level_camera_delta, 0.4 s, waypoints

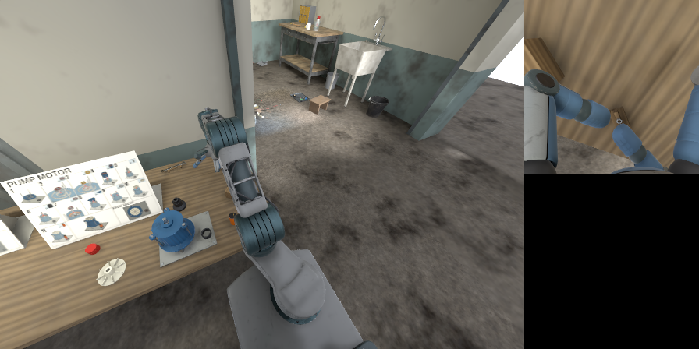R -217 643 639, 0 100 0, -9 0 100, 11, tips 0 -15 127, 124 0 138, 0 15 127, -124 0 138. Base. Camera 733, 0 74 67, 100 0 0

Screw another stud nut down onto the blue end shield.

R538526582500438500501t500501499i500500500m500500499r501500500 B500500500
